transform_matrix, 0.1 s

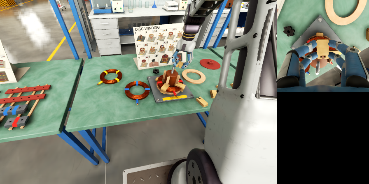R 841 -176 998, 0 -1 -100, -66 -75 1, 26, tips 18 -21 146, 18 21 145, -18 21 146, -18 -21 146. Base. Camera 294 176 1374, 68 -12 -72, -17 -99 0
matrix: 0.749 -0.662 -0.003 0.841 -0.662 -0.749 -0.007 -0.176 0.003 0.007 -1.000 0.998; gripper: 0.026; thumb: 0.018 -0.021 0.146; index: 0.018 0.021 0.145; middle: -0.018 0.021 0.146; ring: -0.018 -0.021 0.146
base: 0.000 0.000 0.000

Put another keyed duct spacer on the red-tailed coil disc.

matrix: 0.711 -0.704 -0.003 0.846 -0.704 -0.711 -0.008 -0.162 0.004 0.008 -1.000 0.984; gripper: 0.011; thumb: 0.018 -0.005 0.140; index: 0.018 -0.002 0.137; middle: -0.018 -0.003 0.136; ring: -0.018 0.003 0.136
